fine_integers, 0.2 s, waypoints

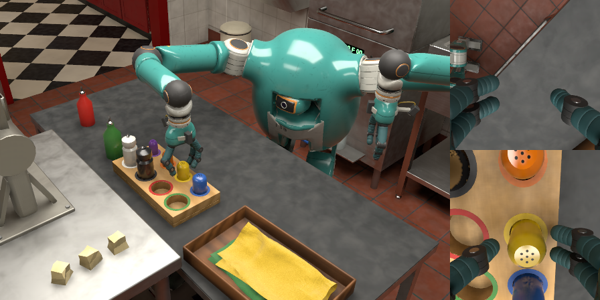R 554 -240 78, -1 0 -100, -87 50 1, 50, tips 0 -34 145, 12 33 147, -12 32 146. L 437 268 185, 1 0 -100, 98 17 1, 49, tips 0 34 145, 12 -33 146, -12 -33 146. Base. Camera 1552 228 902, -78 -26 -57, -33 95 0
55419,-24014,7752,15677,-27151,-52,4982,0,-3407,14548,1152,3322,14670,-1151,3247,14614,43662,26783,18475,20142,23976,65,4897,0,3351,14544,1151,-3253,14639,-1152,-3259,14632,0,0,0

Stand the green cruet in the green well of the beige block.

55419,-24014,9252,15679,-27148,-52,5216,0,-3607,14548,1152,3345,14667,-1151,3447,14614,43661,26769,18450,20143,23976,66,4938,0,3288,14542,1151,-3196,14633,-1152,-3287,14634,-5,3,-2
